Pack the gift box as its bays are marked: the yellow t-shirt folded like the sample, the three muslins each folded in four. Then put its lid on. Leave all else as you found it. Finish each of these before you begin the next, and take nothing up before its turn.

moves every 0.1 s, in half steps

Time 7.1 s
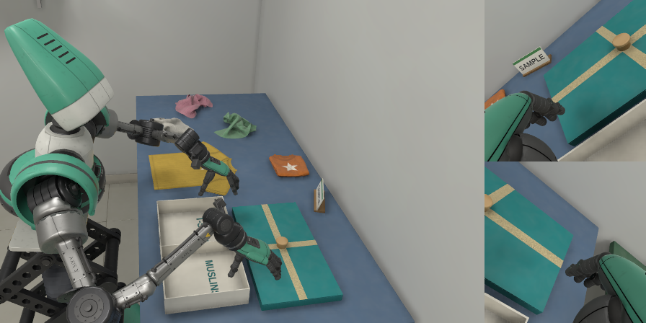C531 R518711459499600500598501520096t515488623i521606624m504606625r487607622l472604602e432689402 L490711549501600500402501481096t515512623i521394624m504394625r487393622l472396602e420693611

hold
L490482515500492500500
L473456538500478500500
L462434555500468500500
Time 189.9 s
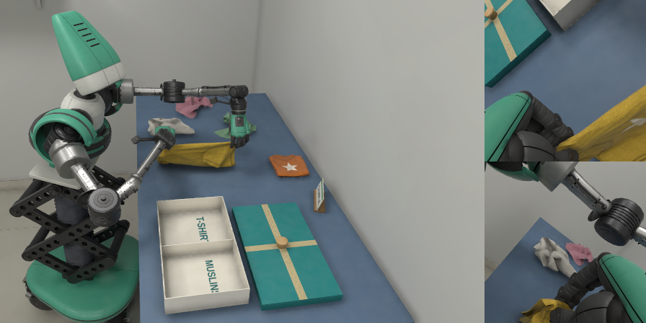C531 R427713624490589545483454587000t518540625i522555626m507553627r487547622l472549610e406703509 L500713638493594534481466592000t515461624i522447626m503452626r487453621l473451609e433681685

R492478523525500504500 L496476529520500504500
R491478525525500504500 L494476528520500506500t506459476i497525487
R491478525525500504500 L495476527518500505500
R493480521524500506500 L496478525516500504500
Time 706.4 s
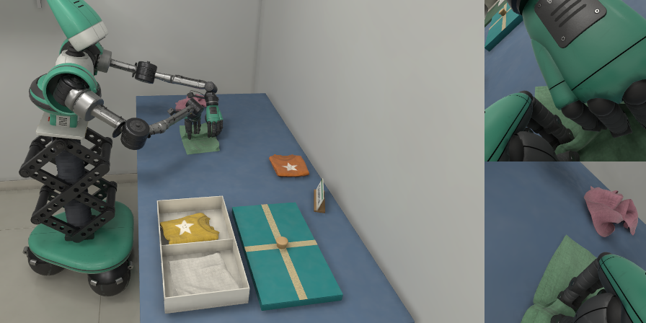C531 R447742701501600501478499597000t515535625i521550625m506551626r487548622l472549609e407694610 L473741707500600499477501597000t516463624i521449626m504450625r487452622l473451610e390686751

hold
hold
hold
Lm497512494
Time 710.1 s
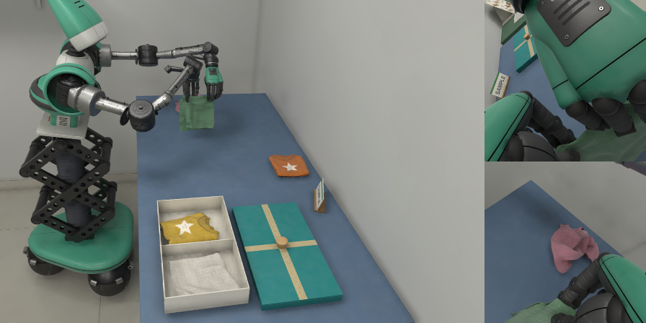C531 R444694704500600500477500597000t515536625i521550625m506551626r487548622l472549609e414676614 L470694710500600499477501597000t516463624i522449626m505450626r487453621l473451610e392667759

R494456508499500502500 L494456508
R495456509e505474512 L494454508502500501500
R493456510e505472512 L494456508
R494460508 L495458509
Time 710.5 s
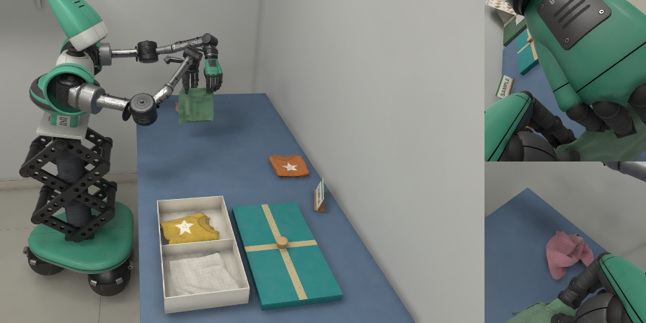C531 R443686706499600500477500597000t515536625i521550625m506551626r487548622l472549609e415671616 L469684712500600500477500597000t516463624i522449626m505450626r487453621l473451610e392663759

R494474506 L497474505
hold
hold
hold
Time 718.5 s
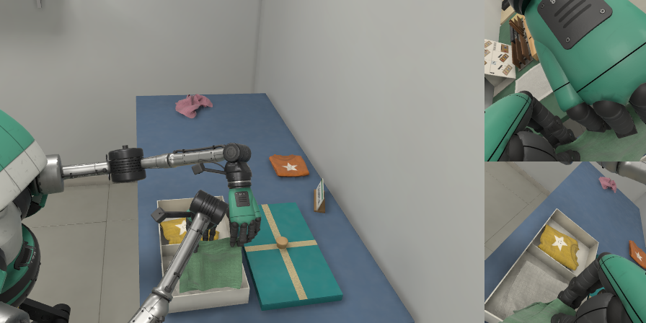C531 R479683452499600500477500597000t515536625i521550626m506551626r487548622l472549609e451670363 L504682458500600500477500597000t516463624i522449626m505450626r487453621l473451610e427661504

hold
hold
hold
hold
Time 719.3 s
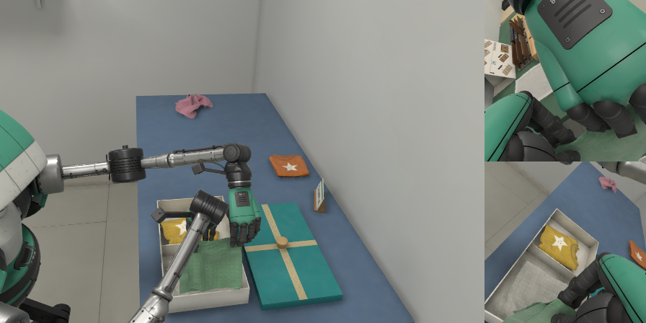C531 R479683452499600500477500597000t515536625i521550626m506551626r487548622l472549609e451670363 L505682458500600500477500597000t516463624i522449626m505450626r487453621l473451610e427661504

hold
hold
hold
hold
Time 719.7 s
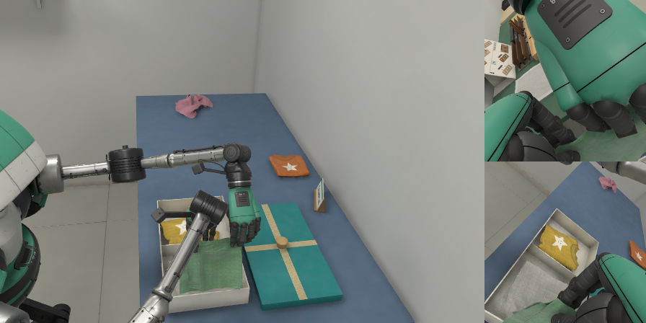C531 R479683452499600500477500597000t515536625i521550626m506551626r487548622l472549609e451670363 L505682458500600500477500597000t516463624i522449626m505450626r487453621l473451610e427661504

hold
hold
hold
hold
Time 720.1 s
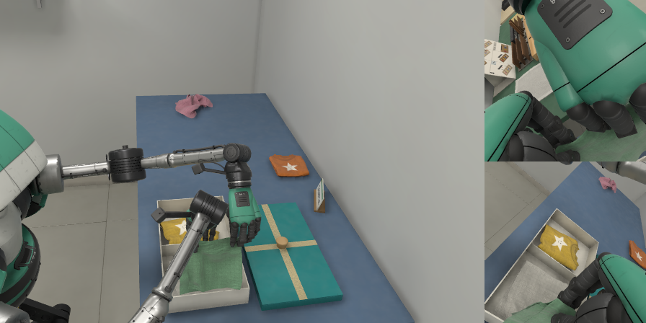C531 R479683452499600500477500597000t515536625i521550626m506551626r487548622l472549609e451670363 L505682458500600500477500597000t516463624i522449626m505450626r487453621l473451610e427661504

hold
hold
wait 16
R495500484 L496500482
R493502467 L494502465
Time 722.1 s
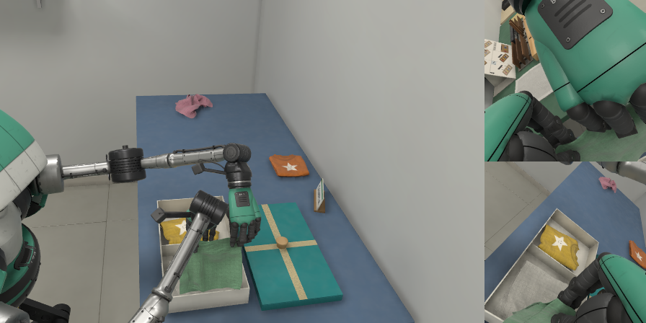C531 R478684451499600500477500597000t515536625i521550626m506551626r487548622l472549609e451670362 L504682457500600500477500597000t516463624i522449626m505450626r487453621l473451610e427661504

R492502455501500498500 L491504452
R492504455501498498500 L493504453
R496512464 L496512461
R502522471 L500522470
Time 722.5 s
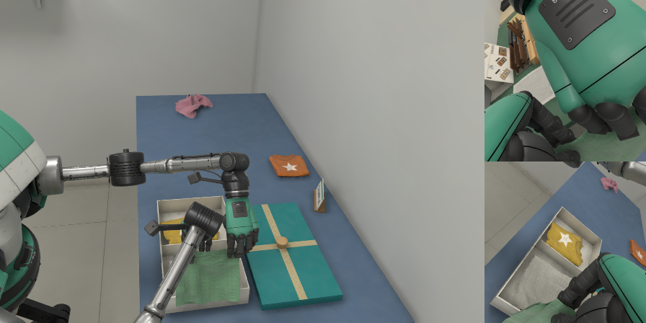C531 R477685443500600500476500597000t515536625i521550626m506551626r487548622l472549609e449672355 L503684448500600500477500597000t516463624i522449626m505450626r487453621l473451610e428663501

R506528476 L506530476
R505530478 L507530479
R502532488497500501500 L502530488498500499500
R499534502496500500500 L497532501496500498500
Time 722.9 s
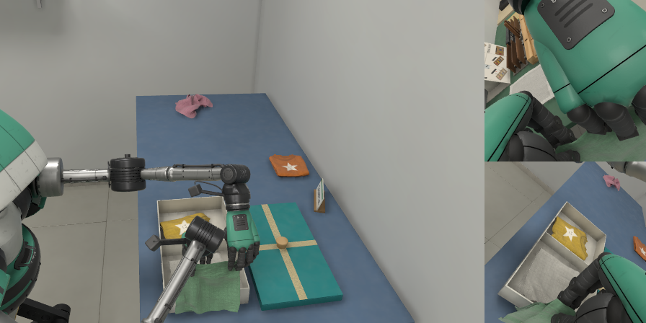C531 R478691439500600500476500597000t515536625i521550626m506551626r487548622l472549609e447675351 L504690444500600500477500597000t516463624i522449626m505450626r487453621l473451610e428666499

R497534510494500499500 L496534512495500497500
R497532514495500497500 L496532516495500497500
R494530524494500499500 L494530524492500498500
R491528534492500498500 L492528532491500500500
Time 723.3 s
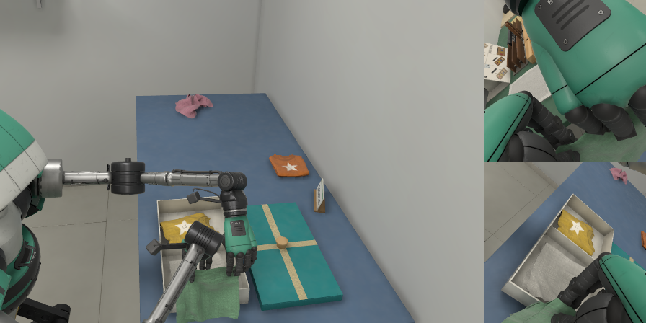C531 R477698441501600496476504597000t515536625i521550626m506551626r487548622l472549609e448677353 L503697447501600496477504597000t516463624i522449626m505450626r487453621l473451610e427672504

R490526540490500497500 L492526541489500499500
R491526543490500497500e510494532 L491526543490500497500e479526543
R489526542490500497500 L489528542490500497500e479524543
R490526540490500497500 L490528540490500497500
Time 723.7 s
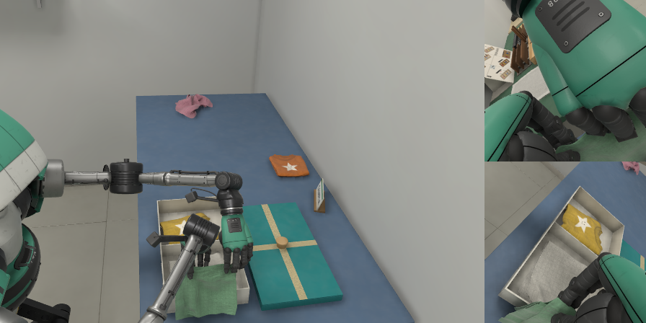C531 R476703449502599489476511596000t515536625i521550626m506551626r487548622l472549609e450677360 L502702455503599489477511597000t516463624i522449626m505450626r487453621l473451610e423678513

R490528540492500498500 L489528542491500500500
R489530542494500499500 L491530543492500498500
R488532544494500499500 L490532544494500499500
R490532544492500498500 L489532542494500499500
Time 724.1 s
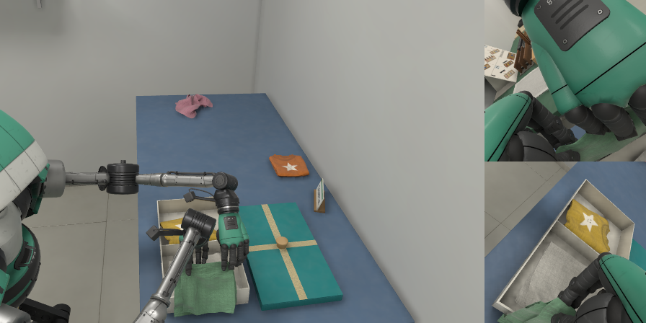C531 R474709456503599484477516596000t515536625i521550625m506551626r487548622l472549609e451678368 L500708462504599484477517596000t516463624i522449626m505450626r487453621l473451610e418683519

R490532544493500496500 L488532544492500498500
R488532544493500496500 L490532544492500498500
R489532542494500499500 L490532544494500499500
R491532543494500499500 L491530543494500499500
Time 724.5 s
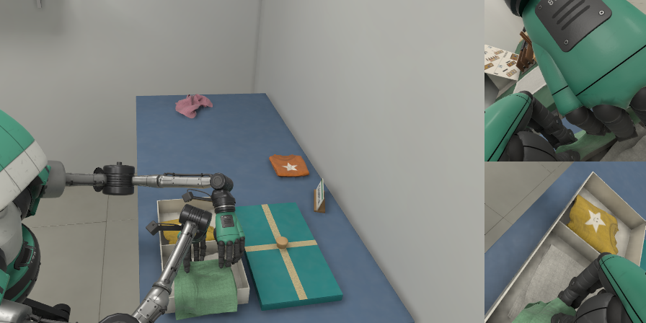C531 R472715465505598479477522595000t515536625i521550625m506551626r487548622l472549609e451679377 L498714471505598479477522595000t516463624i522449626m505450626r487453621l473451610e413688524

R491530543 L489532542496500500500
R488530544 L489532542
R489530542 L489530542
R489530542 L491532543
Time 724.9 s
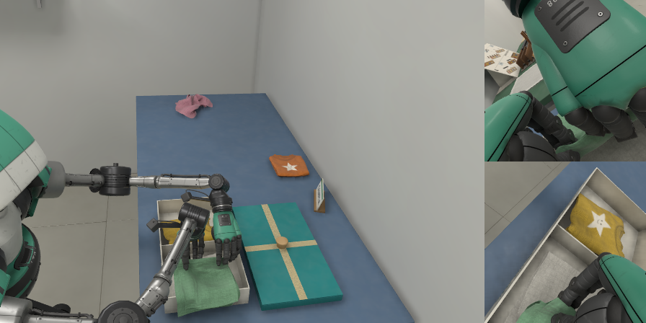C531 R470722474505597476477524594000t515536625i521550625m506551626r487548622l472549609e450680386 L496721479506597476477524594000t516463624i522449626m505450626r487453621l473451610e410691527

R491530543 L491530543
R490530540e493502535 L489530542
R491528534 L491528534502500501500
R494524528504500500500 L492526528504500500500
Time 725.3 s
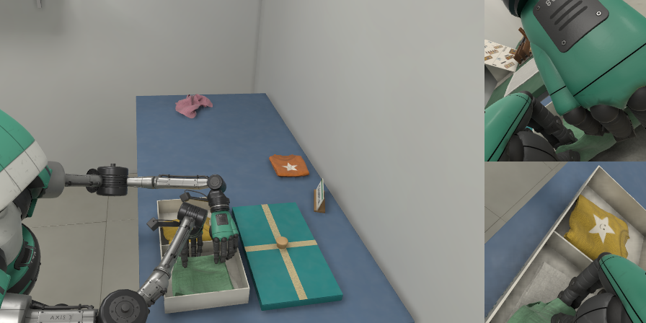C531 R468729483505597476477524594000t515536625i521550625m506551626r487548622l472549609e449681393 L494728488505597477477524594000t516463624i522449626m505450626r487453621l473451610e407693529

R494524524506500501500 L495522522506500501500
R495524522506500501500 L495524522506500501500e496496507
R494526524509500500500 L494526524510500503500
R494528524511500501500 L493528526512500504500
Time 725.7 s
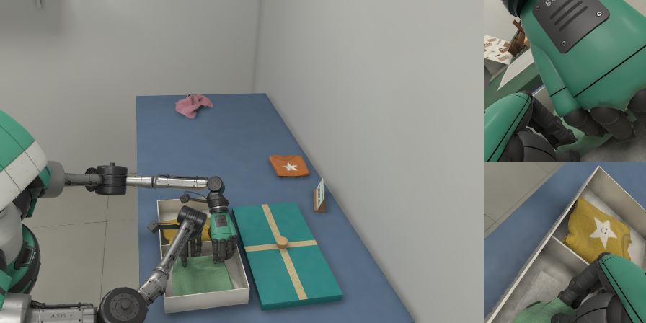C531 R467734488504598481477520595000t515536625i521550625m506551626r487548622l472549609e447684396 L493733493504598481477519595000t516463624i522449626m505450626r487453621l473451610e406693530

R497518514509500500500 L496518516
R498506504
R500500500502502501500
hold
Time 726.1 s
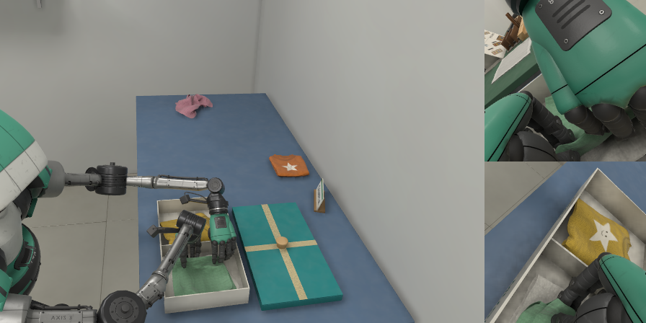C531 R467736490504599485477516596000t515536625i521550626m506551626r487548622l472549609e446686396 L492735496503599484477516596000t516463624i522449626m505450626r487453621l473451610e406693530

L500498500501500498500
hold
hold
Rt505538480i498480490m499488493r500501500l500501500 Lt504463480i496523489m500511494r500498500l499498500
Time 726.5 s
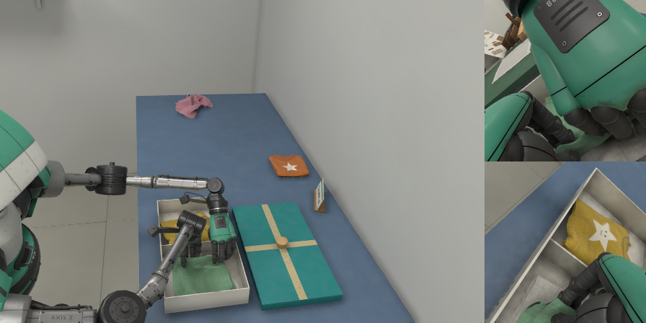C531 R467736490503599485477516596000t515536625i521550626m506551626r487548622l472549609e446687396 L493735496504599485477516596000t516463624i522449626m505450626r487453621l473451610e406693530

Rt503521491i500494496m499499497r500508500l499507500 Lt501481491i498508495m499500497r500491501l498491501
Rt501499498i500511500m499511498r499516500l499517500 Lt499503499i499490500m499488500r500484501l498484501
Rt501490500i500516500m501515499r500517500l500519500 Lt499511500i499484500m499487499r499481501l500484500
Rt500486501i499516500m500515500r501511500l501513500 Lt499515501i499482500m500485500r500488500l501490499
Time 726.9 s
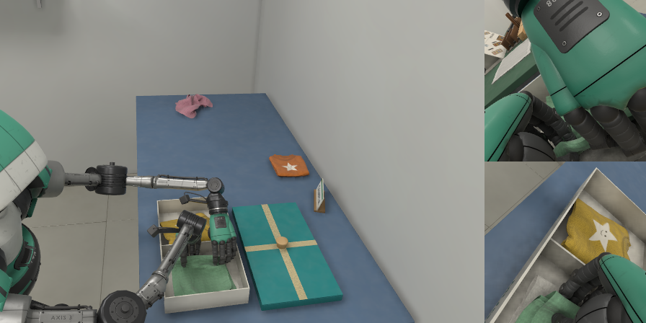C531 R467736490503599485477516596015t515533624i521562625m504563625r487563622l471566610e446686396 L493735496504599485477516596014t516467624i521438626m504439625r487436622l471435610e406693530

Rm500508501r501507500l501506500 Lt499511501i500490499m500491500r500493499l501494499
Rt500496500i500503500 Lt500504500i500498499m500496500r501498499l501496499
Rm500499500
Rt500501500 Lt500499500
Ri500499500 Lt500498500i500499500r500501500l500501500
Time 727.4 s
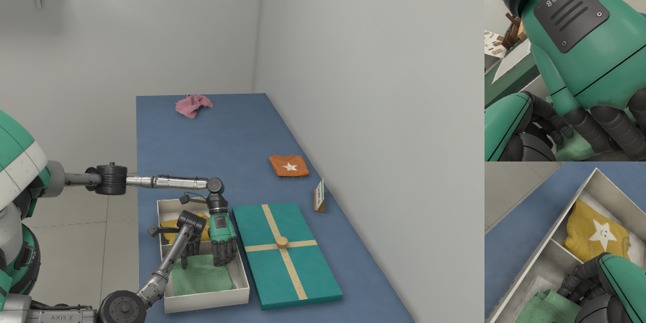C531 R467736490503599485477516596027t515526624i521568625m504568625r487568622l472569610e446686396 L493735496504599485477516596027t515474624i521432625m504432625r488432621l473430609e406693530

Lt500493499i500501500m500501500r500504500l500504500
Lt501488497i500504499m500502499
Lt501486497i500506499m500503499
Lt501492498r500502500
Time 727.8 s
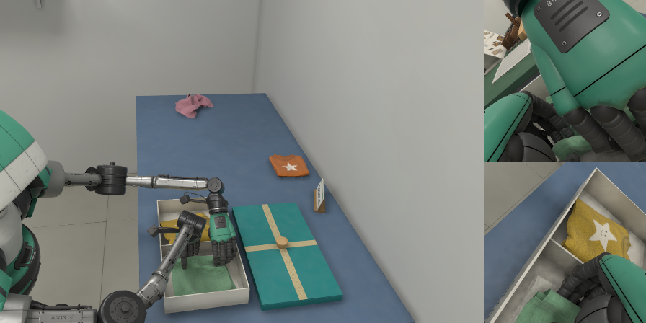C531 R467736490503599485477516596026t515526624i521567625m504567625r487568622l472569610e446686396 L493735496504599485477516596014t516464622i521436624m504434624r488436621l472434609e406693530

Lt500499500i500501500m500501500l500501500
Lt499504502m500501501r500502500l500502500
Lt499505502i500498501r500502500
Lt499505502l500502500
Lr500502500l500502500
Lr500502500l500502500
hold
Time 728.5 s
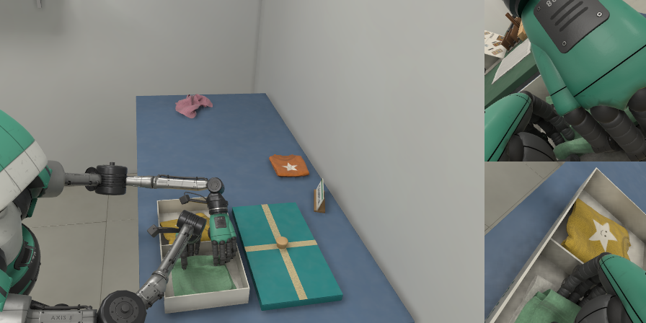C531 R467736490503599485477516596026t515526624i521567625m504567625r487568622l472569610e446686396 L493735496504599485477516596016t515467624i521435625m504436625r488439621l472437609e406693530

R498496499 L498496499t500501500l500501500
R498478504498500499500 L498478504497500501500t500507500i500497500m500497500r500492500l500492500
R497456505 L499456506
R496440507503498499500 L498442508502500501500
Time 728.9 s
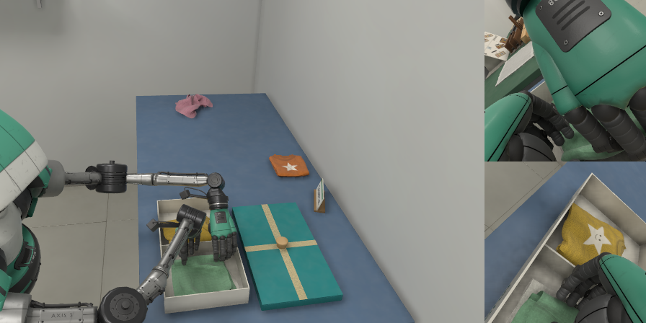C531 R467732491503599484477516596026t515526624i521567625m504567625r487568622l472569610e447685397 L492731496504599484477517596023t515472624i521433625m504434625r488435621l472432609e406692531

R497438505508498502500 L497438505508500502500
R498438504512500502500 L498438504512500504500
R498440504512500502500 L499438502512500504500
R498444504510500503500 L501446503510500503500
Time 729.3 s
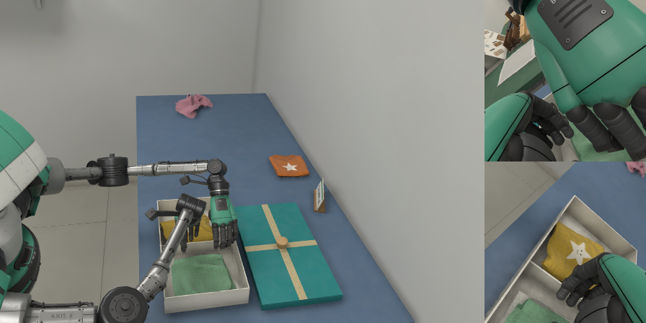C531 R466720492503600491477509597026t515526624i521567625m504567625r487568622l472569610e448682395 L492719497502600490476510597026t515474624i521432625m504433625r488432621l472430609e407686532

R500450504508500502500e506480494 L501450503509500500500
R498454504508500502500 L498454504508500502500
R498454504508500502500 L498454504508500502500
R499454502508500502500 L498454504508500502500
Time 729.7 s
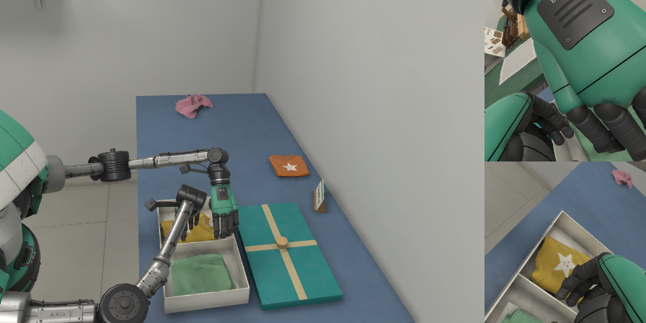C531 R466710493501600497476504597026t515526624i521567625m504567625r487568622l472569610e449678394 L492709498501600496476504597026t515474624i521432625m504433625r488432621l472430609e409681532

R499458502508500502500 L499458502508502502500e510470498
R499474502 L499472502
L500488500502500501500
hold
hold
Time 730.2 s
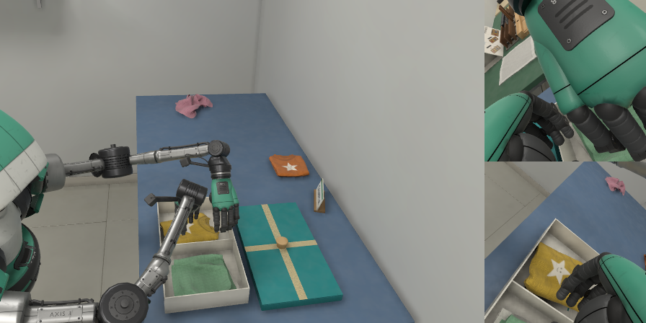C531 R466705494500600500476500597026t515526624i521567625m504567625r487568622l472569610e449677394 L492704499500600500477500597026t515474624i521432625m504433625r488432621l472430609e410677532

R500498500
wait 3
R500498500
hold
hold
R500490487500510500500t500494500i500506500m500506500r500505500l500506500 L491490509500486500500t500507500i500494500m500493500r500493500l500493500
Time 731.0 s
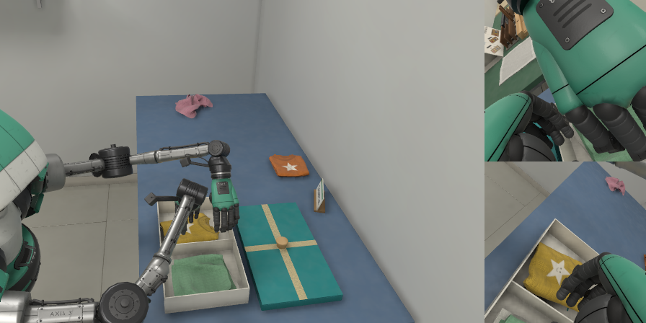C531 R466704494500600500476500597026t515526624i521567625m504567625r487568622l472569610e449677394 L492704499500600500477500597026t515474624i521432625m504433625r488432621l472430609e410677532

R502482474500520500500t500489500i500511500m500511500r500511500l501511500 L481480519500474500500t500511500i500489500m500489500r500489500l501490500
R503476468500526500500 L475474525500466500500
R502476467500526500500 L474476523500466500500i500495500l500495500
R503478468500526500500 L476476524500466500500
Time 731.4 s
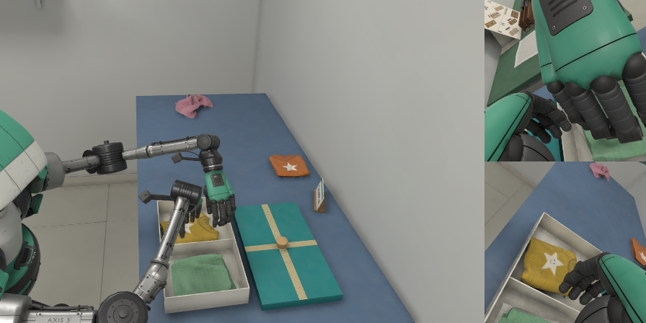C531 R466701489500600500490500599046t515517624i521577625m504577625r487578622l473580610e451676387 L488700502500600500460500592046t515483624i521422625m504423625r488422622l473421609e403678539

R504478466500526500500 L476478524500466500500
R503478468499526502500 L476476524500466500500
R503476468499526502500 L474476523502466501500
R503476468500526500500 L474476523500468500500
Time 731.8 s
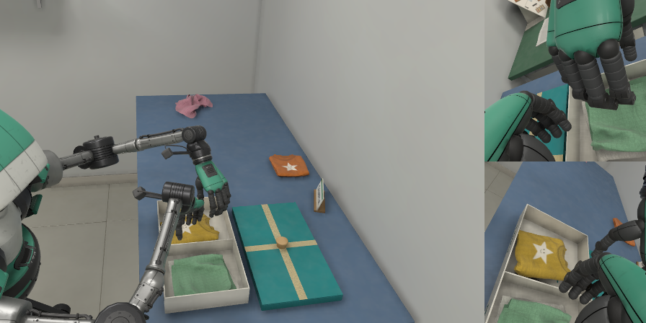C531 R467696482500600500510500599048t515515624i521578625m504578625r487579622l473580610e452675379 L483695508500600500437500578048t515485624i521422625m504422625r488421621l472420609e394677546

R503478468500526500500e503484465 L475478521500468500500
R502480474500522500500 L474480518500466500500
R500482482500520500500 L470484514500466500500e456484524
R498486487500518500500 L468486513500466500500
